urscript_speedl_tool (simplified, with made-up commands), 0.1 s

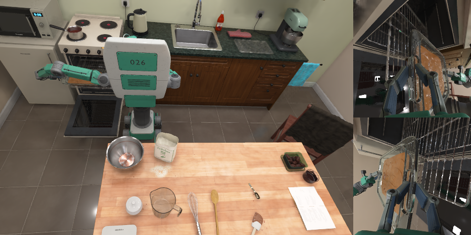R -572 1379 1597, -81 52 27, 53 85 -3, 13. L -960 1376 1565, 61 46 64, 47 -86 17, 15. Base. Camera 2059, 9 77 63, 99 -11 0

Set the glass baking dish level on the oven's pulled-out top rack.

right: speedl(in_tool([-0.010, 0.053, 0.029, 0.00, 0.00, 0.00]), a=5)
right: rq_move(255)
left: speedl(in_tool([-0.015, -0.053, 0.026, 0.00, 0.00, 0.00]), a=5)
left: rq_move(255)
set_base([0.000, 0.000, 0.00])
